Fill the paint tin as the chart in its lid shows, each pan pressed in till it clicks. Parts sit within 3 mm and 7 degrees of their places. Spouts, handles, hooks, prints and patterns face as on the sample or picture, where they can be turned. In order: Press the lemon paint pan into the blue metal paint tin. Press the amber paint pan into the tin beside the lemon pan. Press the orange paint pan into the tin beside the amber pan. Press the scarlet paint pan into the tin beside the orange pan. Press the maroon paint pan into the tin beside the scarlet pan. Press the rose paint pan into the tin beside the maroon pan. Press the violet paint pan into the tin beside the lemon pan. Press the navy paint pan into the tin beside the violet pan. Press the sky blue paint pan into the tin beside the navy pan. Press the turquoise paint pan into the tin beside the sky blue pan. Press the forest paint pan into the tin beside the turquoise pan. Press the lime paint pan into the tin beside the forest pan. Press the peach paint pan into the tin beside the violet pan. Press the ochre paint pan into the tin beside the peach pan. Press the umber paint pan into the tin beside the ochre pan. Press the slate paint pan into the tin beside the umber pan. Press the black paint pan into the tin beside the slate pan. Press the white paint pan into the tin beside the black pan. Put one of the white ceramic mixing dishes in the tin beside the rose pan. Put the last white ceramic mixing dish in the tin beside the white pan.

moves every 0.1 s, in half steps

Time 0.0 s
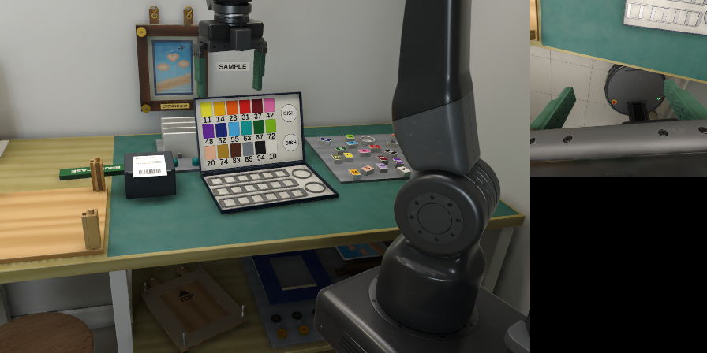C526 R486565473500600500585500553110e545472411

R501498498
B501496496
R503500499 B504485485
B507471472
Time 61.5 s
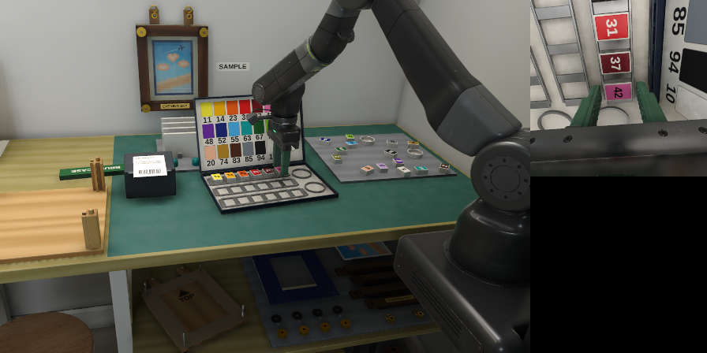C526 R517639544500600500465500594043e548513489

R516454501500502500500
R537454508502504500500
R563464514500506500500
R589478521500510500500
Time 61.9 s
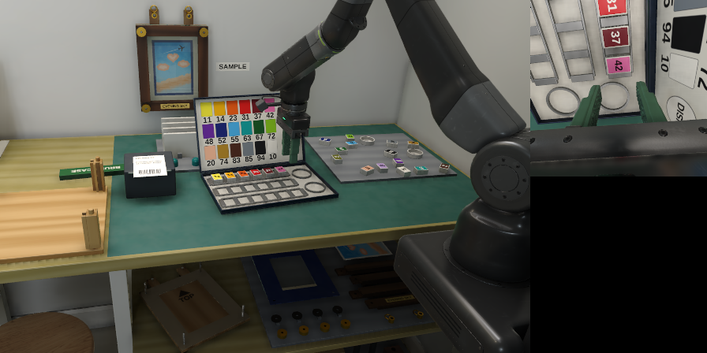C526 R525630546500600500467500595043e555506487

R613492527500512500500
R627498530500512500500
R631498530500512500500
R632498531500514500500
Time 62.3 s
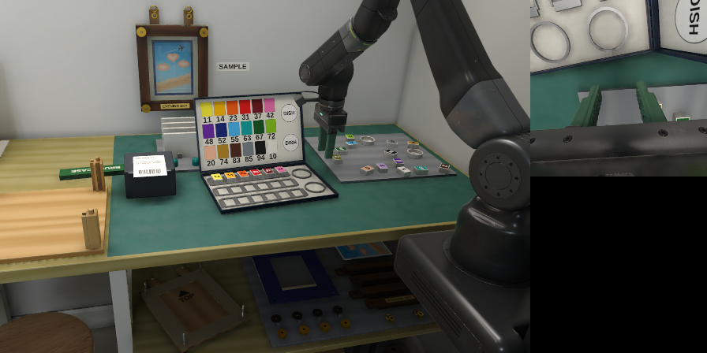C526 R552629553500600500476500597043e568502493

R632500533500514498500
R632502533500514498500
R631504530500514500500
R627508530500512500500
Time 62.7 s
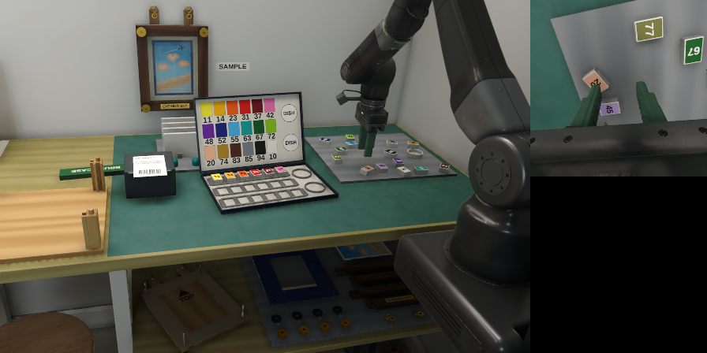C526 R581630560499600500487500599043e584501499

R619512528500512498500
R598512521500510498500
R572510516500508498500
R543506509
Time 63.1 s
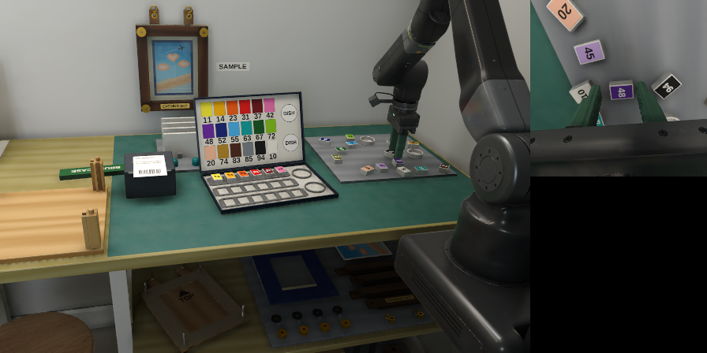C526 R602633565500600500495500600043e595504505

R520502504
R504500499502500500500
R500500498
hold
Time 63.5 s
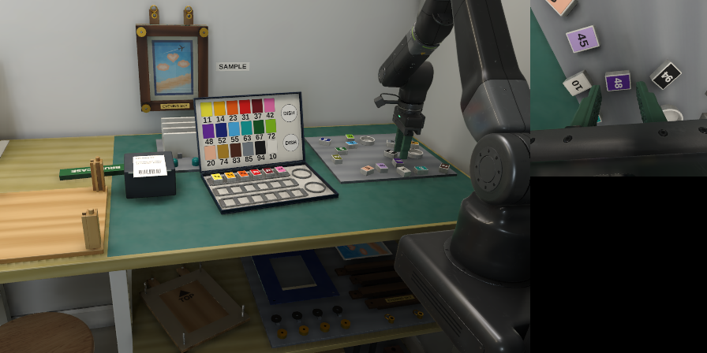C526 R605633566500600500495500600043e597504505

hold
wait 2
R498498498
R497498497
hold
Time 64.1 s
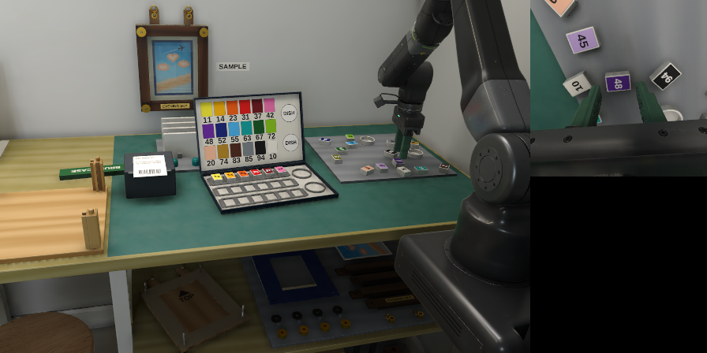C526 R605633566500600500495500600043e597504505

hold
hold
R498508498
R498516498500498500500
R498524498
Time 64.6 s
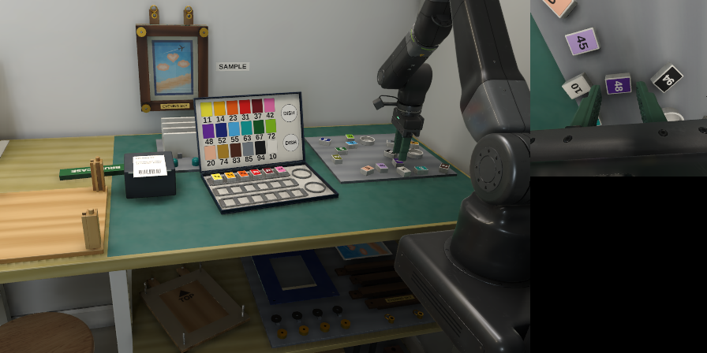C526 R604635566500600500495500600043e597505506

R500526498500498500500
R500520498
R500512500500500500460
R500504498500500500460
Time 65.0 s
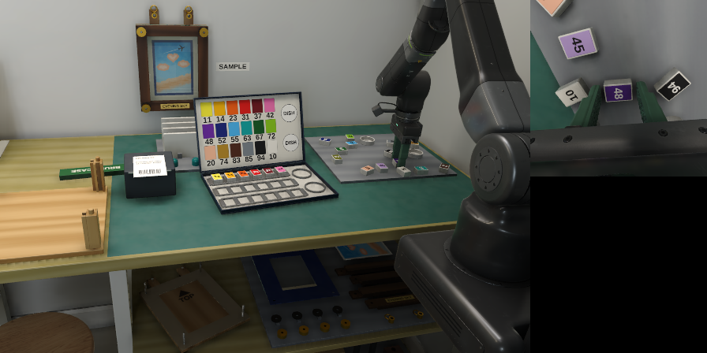C526 R604640566500600500494500600043e596508509

R500500498500500500460
R500498498500500500467
hold
R498492498
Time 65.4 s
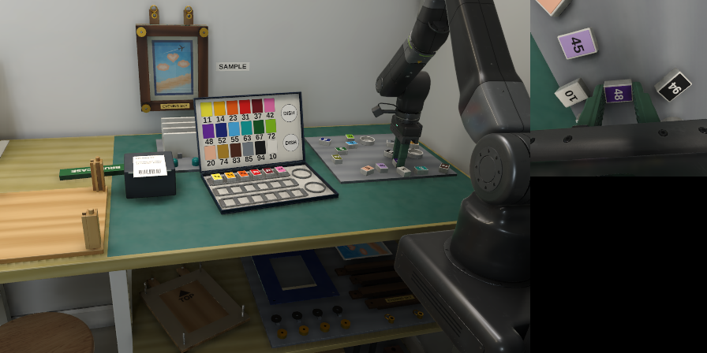C526 R605640566500600500494500600033e596509509

R498484498
R495470497
R489458494
R470458485500498500500
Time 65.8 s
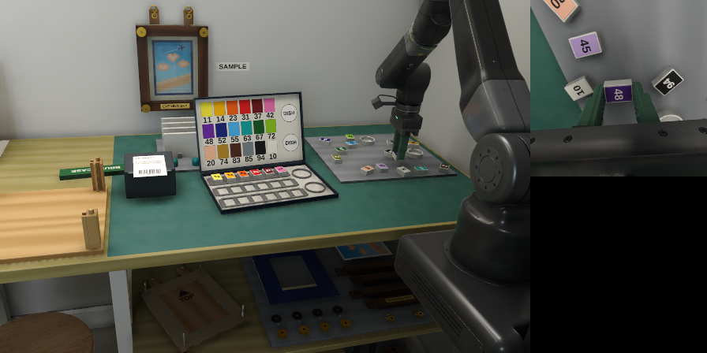C526 R603634565500600500494500600033e596505506

R450466477500496500500
R425480469500494500500
R405492459500494500500
R393496454500492500500
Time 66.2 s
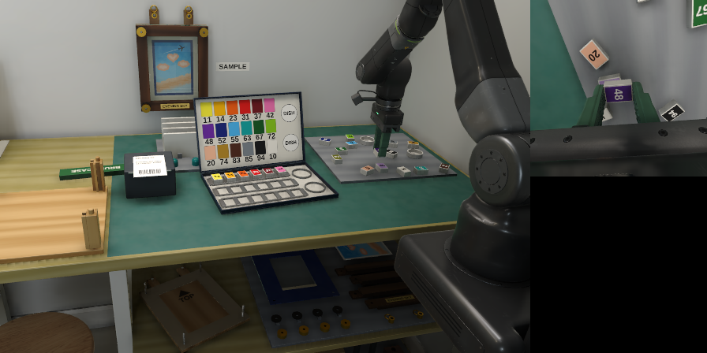C526 R588630559500600500490500600033e587500499

R390498451500492500500
R387498453500492500500
R387498453500492502500
R389500453500492502500
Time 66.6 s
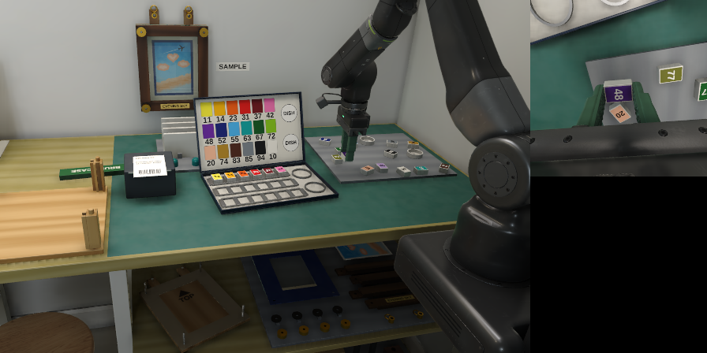C526 R560629548500600500483500599033e574498492

R390500452500492502500
R390498452500492500500
R389498453500494500500
R389498453500494502500
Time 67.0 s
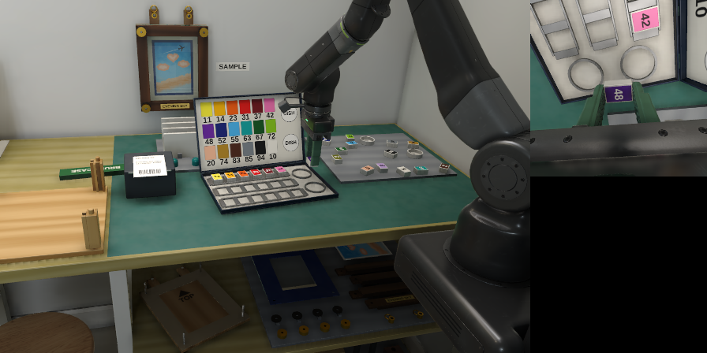C526 R538630539501600500478500598033e560499484

R392498452500492502500
R392500452500492502500
R389500453500492502500
R389502453500492500500
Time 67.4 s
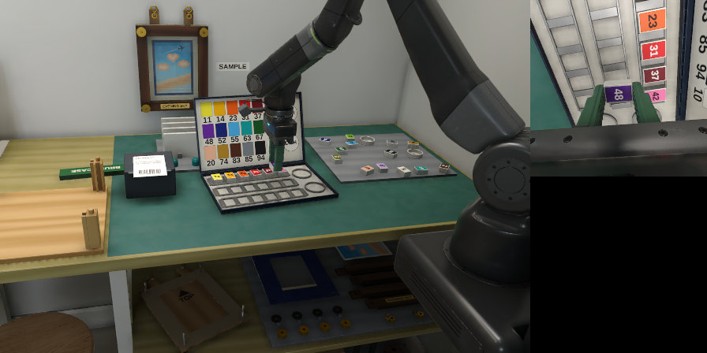C526 R513630528500600500473500596033e548502477

R391508454500492500500
R395514455500492502500
R403518458500494502500
R422518465500494502500
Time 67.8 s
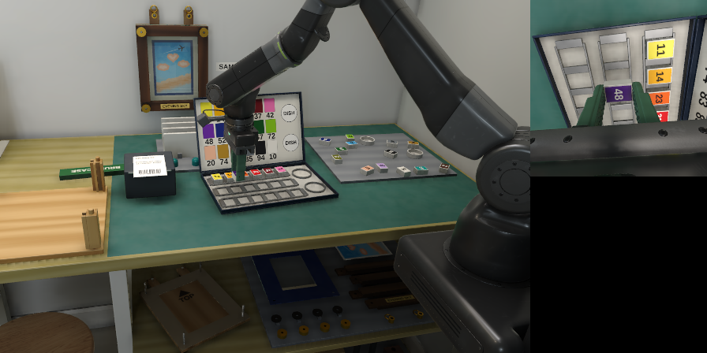C526 R489633519501600500467500594033e536510471

R442516473
R467508485500498502500
R485502493
R497500497
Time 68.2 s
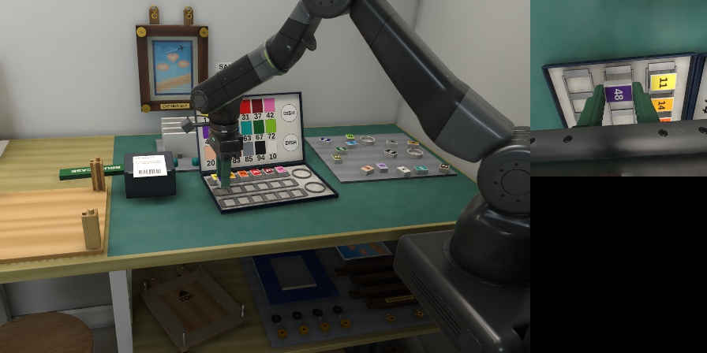C526 R480636515500600500465500594033e531514468

hold
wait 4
R504496499
hold
hold
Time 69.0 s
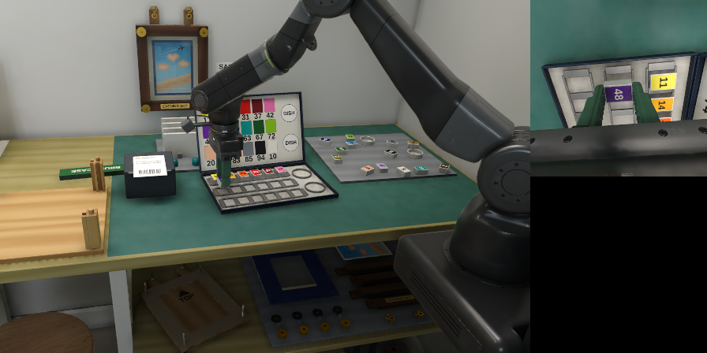C526 R480635515500600500465500594033e531514468

hold
R502504500
R502510500
R502512500
R502514500
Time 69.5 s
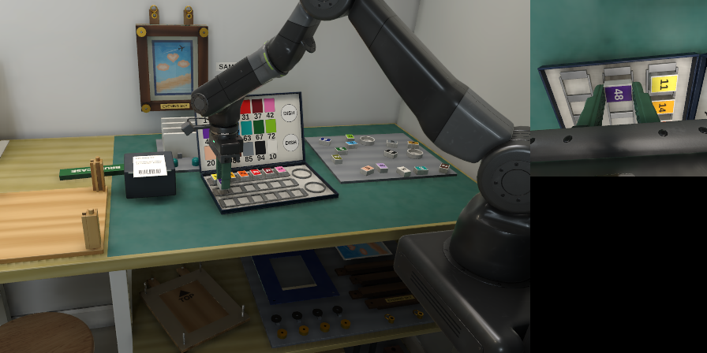C526 R480638515500600500465500594033e530515469

R502514498
R502514498
R502516498
R502522498
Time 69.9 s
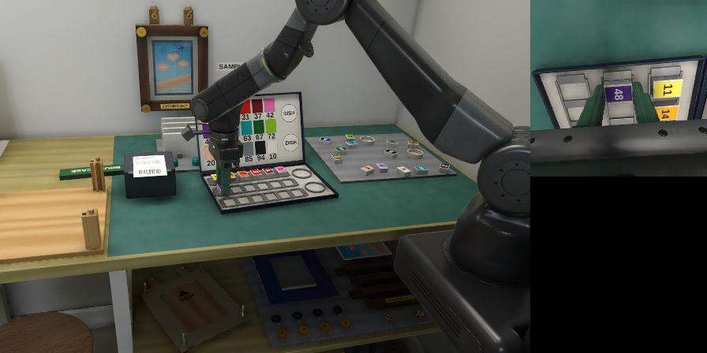C526 R480641515500600500465500594033e529517470

R502526500
R502532500
R504534501
hold
hold
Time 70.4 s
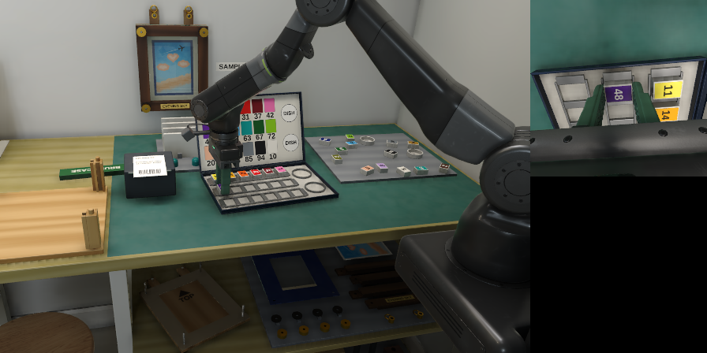C526 R480641515500600500465500594033e529518470

R504518501
R504502501500500500510
R504498501
R504498501502500500500
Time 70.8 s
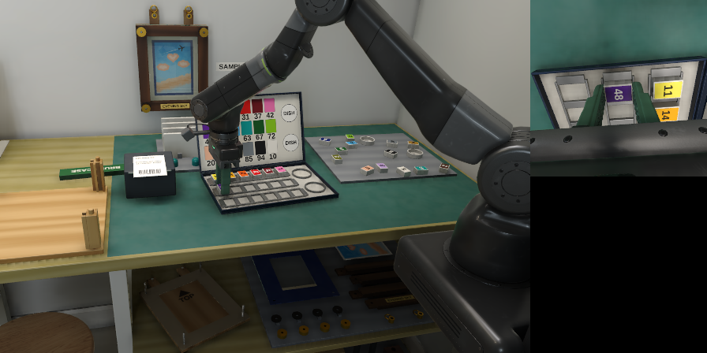C526 R480641515500600499465501594033e529517470

hold
hold
R502498498
hold
R500492498
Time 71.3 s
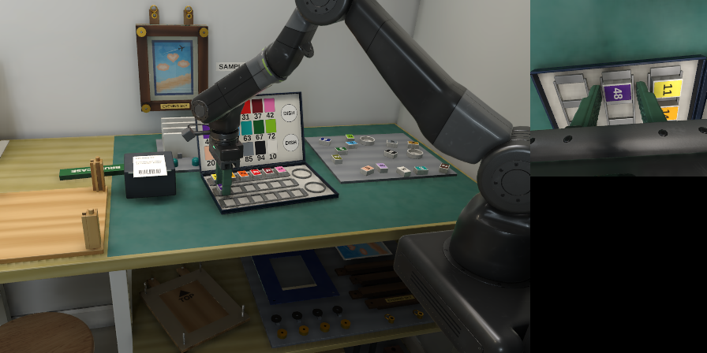C526 R481641515500600500465500594043e529517470

R502482498
R507462497500502500500
R514440493500506500500
R536422485500518500500
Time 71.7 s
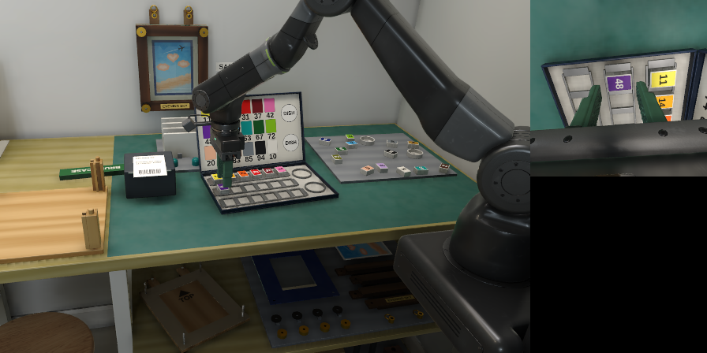C526 R482633515500600500467500595043e532512468

R560414480500530500500
R590420481500544500500
R613434488500556500500
R625458511500564500500
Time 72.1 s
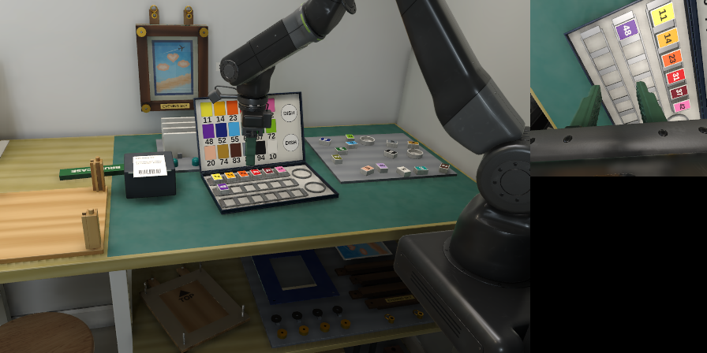C526 R500616511499600501499499600043e548494463

R626478533498566498500
R618492560498566498500
R605498582500566500500
R591500598500568500500
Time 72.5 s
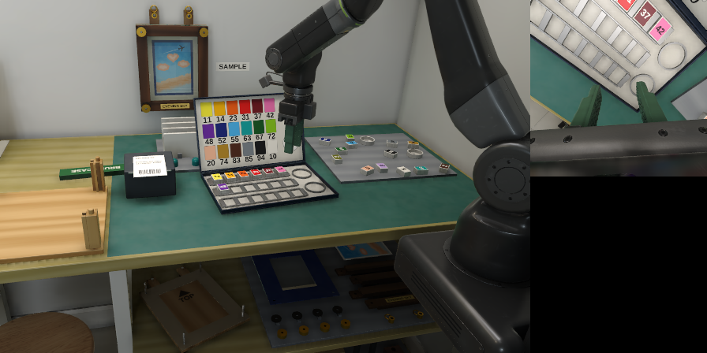C526 R525613524499600500548500588043e561489469

R581500608500568498500
R569500615500566498500
R560500619500566500500
R553502622500566500500
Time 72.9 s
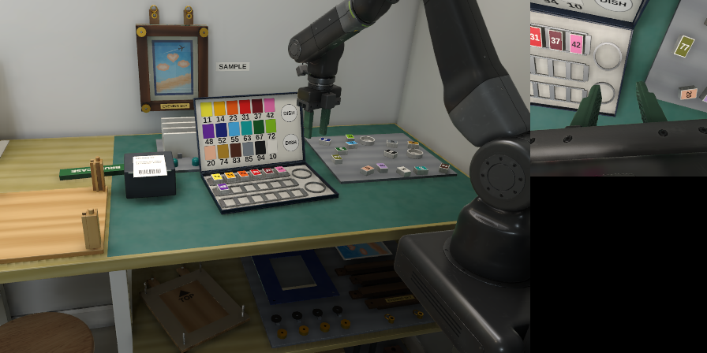C526 R540614549500600499585500552043e567495483

R547508625502566500500
R540522625502566498500
R538538627500566498500
R532554624500564500500
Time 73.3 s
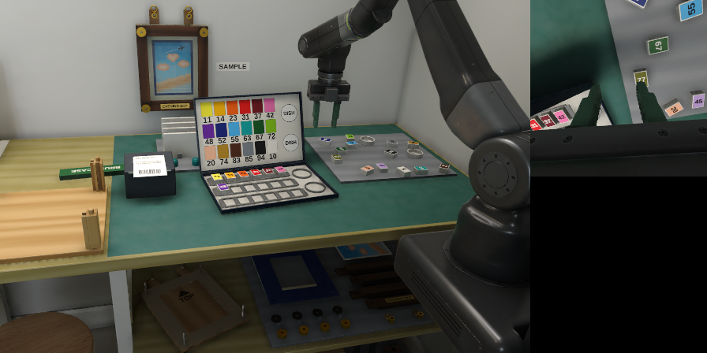C526 R550619577500600499600500504043e570510502

R528562617502560500500
R522558595502548500500
R516548569502536500500
R508528541502522500500
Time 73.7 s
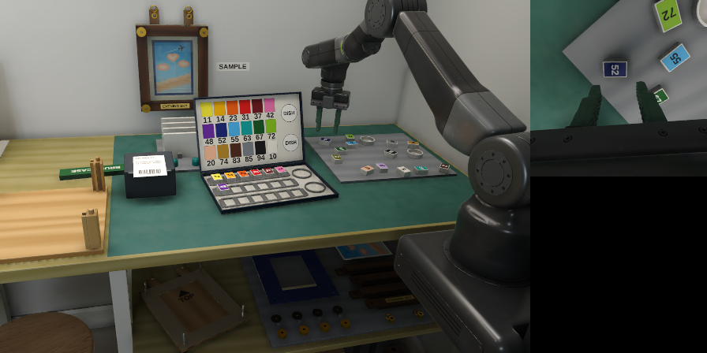C526 R555630597500600499595500469043e571531517

R502514519502510500500
hold
hold
hold
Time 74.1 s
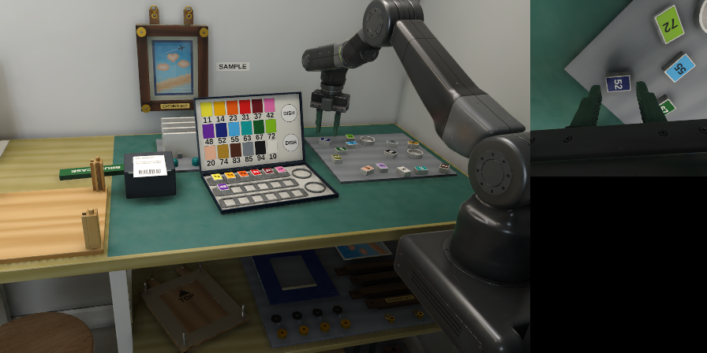C526 R555633601500600500593500462043e571535519

hold
hold
R498498498
hold
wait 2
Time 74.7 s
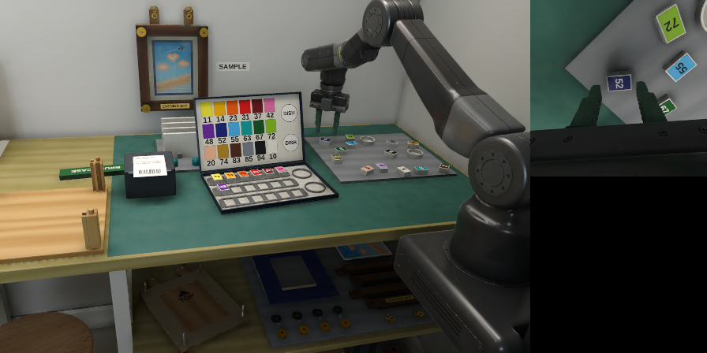C526 R555633601500600500593500462043e571535518

R500508498
R500516498
R502524498
R502524498
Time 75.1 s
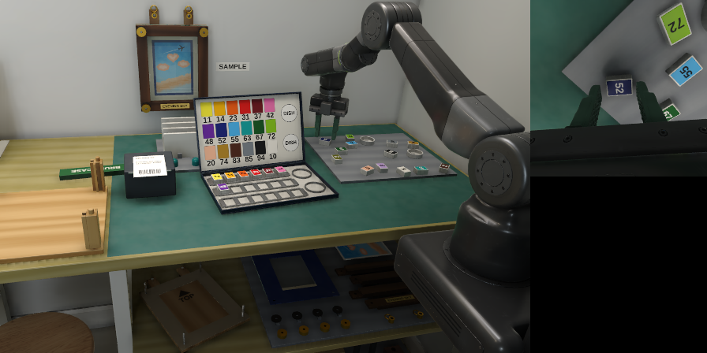C526 R555637601500600500593500462043e570537519

R502520498
R500512500502500500460
R500504498502500500460
R500500498500500500460
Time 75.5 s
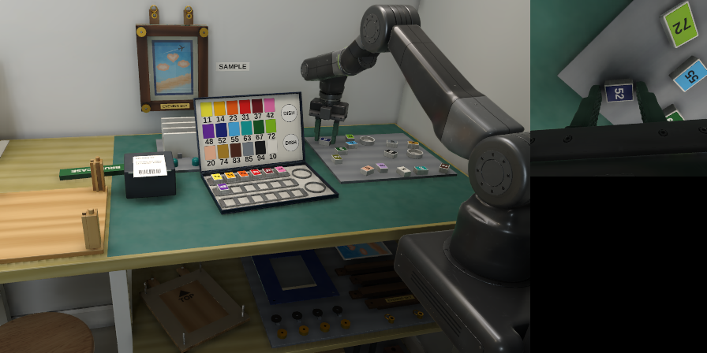C526 R555640601500600500593500462041e570538520

hold
R502498498500500500467
hold
hold
R500492498
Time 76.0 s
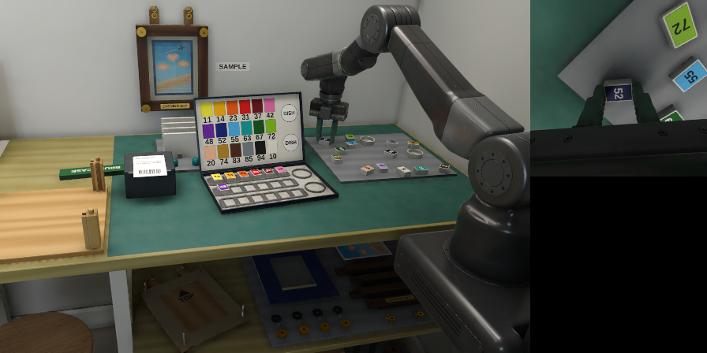C526 R555640601500600500593500462033e570538520

R501484496
R499462494500498500500
R499440485500494500500
R495422464500482500500
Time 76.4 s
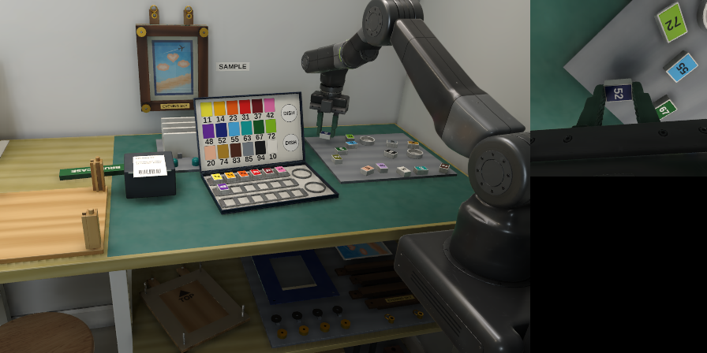C526 R555632600500600500593500464033e571533517

R490414441500470500500
R486422413500456500500
R480438393498444500500
R477460380498438500500
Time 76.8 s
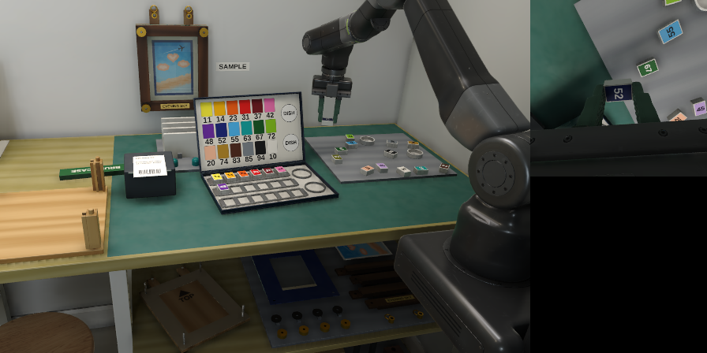C526 R552616582500600501600500496033e571511504

R472482375500434500500
R470494375500432500500
R466496376498432498500
R461498379498434500500
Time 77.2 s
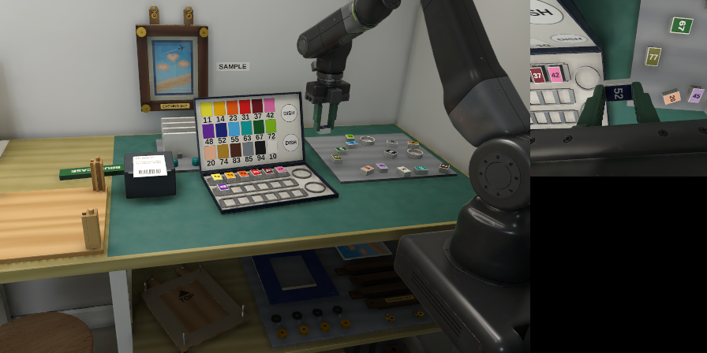C526 R545614555500600501589499546033e569496487

R454500382498434500500
R447500384500434500500
R438500388500434500500
R428504398498434500500
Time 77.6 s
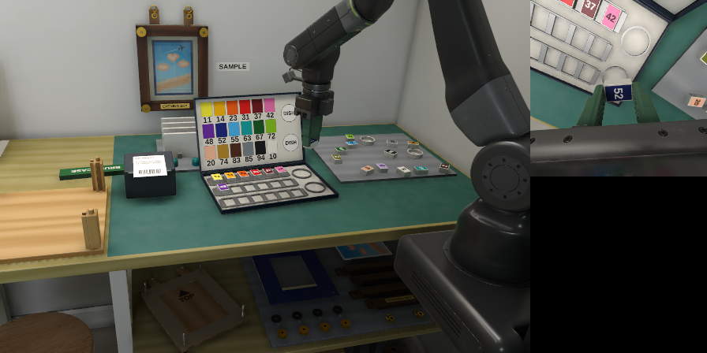C526 R533614530500600501555499583033e564489472

R415512410498434502500
R400530431500434502500
R389546453500434500500
R383560481500436500500
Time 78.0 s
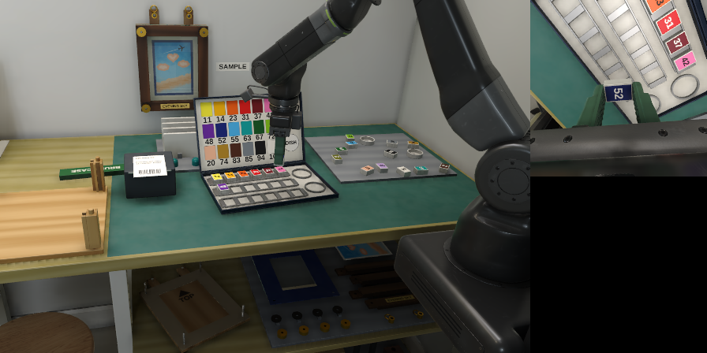C526 R511620514501600500507499600033e551494466

R390568505500440502500
R412562520500452502500
R437548525500464502500
R463528519500478502500
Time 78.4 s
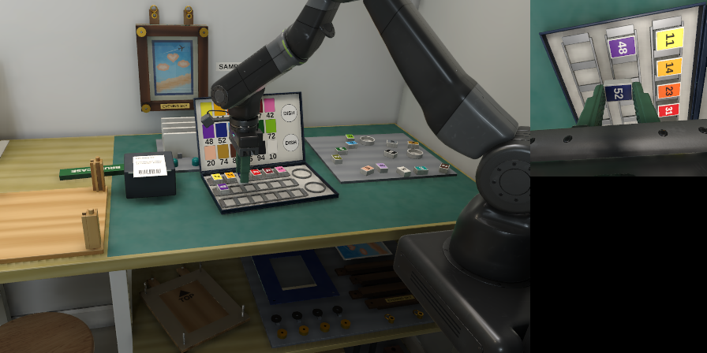C526 R491634517501600500469500595033e536509470

R484512509500490502500
hold
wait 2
R502498500
hold
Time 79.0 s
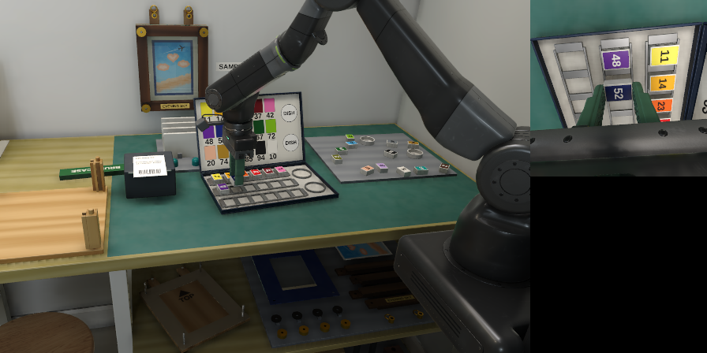C526 R488636518500600500465500594033e535511471

R504498501
hold
hold
hold
R502504498
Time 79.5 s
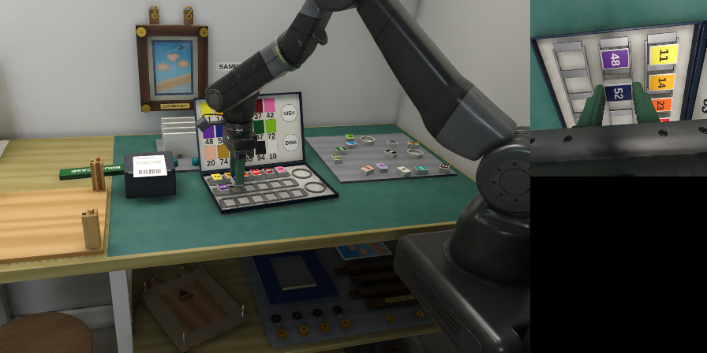C526 R489636518500600500465500594033e535511471

R502508498
R502512498
R502514498
R502514498
